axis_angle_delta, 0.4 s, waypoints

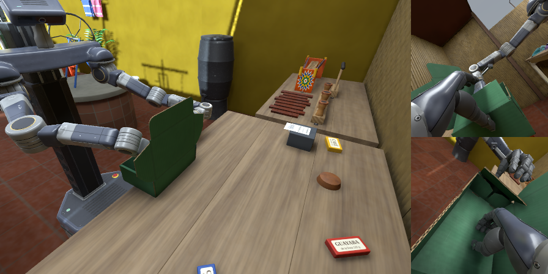R 634 -38 797, 0 -1 -100, 7 100 -1, 26, tips 16 26 124, 21 66 125, 4 68 125, -12 69 121, -27 72 109. L 607 98 887, -4 -82 -57, 2 57 -82, 96, tips 17 12 123, 21 -106 124, 4 -107 126, -13 -107 121, -27 -101 104. Base. Camera 1078 -469 1334, -41 74 -53, 87 49 1

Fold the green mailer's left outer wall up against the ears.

right position: 0.0 -0.2 -1.1; rotation: 0.87 0.46 0.16 0.4; gripper: 2.8; thumb: -0.1 -0.1 0.1; index: 0.0 0.2 0.1; middle: 0.0 0.0 0.1; ring: -0.1 0.0 0.0; little: 0.0 0.0 0.0
left position: 0.2 -0.5 0.1; rotation: -0.06 -0.28 -0.96 1.6; thumb: -0.3 -0.6 0.2; index: 0.0 0.1 0.1; middle: 0.0 0.2 0.0; ring: 0.0 0.3 0.0; little: 0.0 0.0 0.0
base: 0.0 0.0 0.0
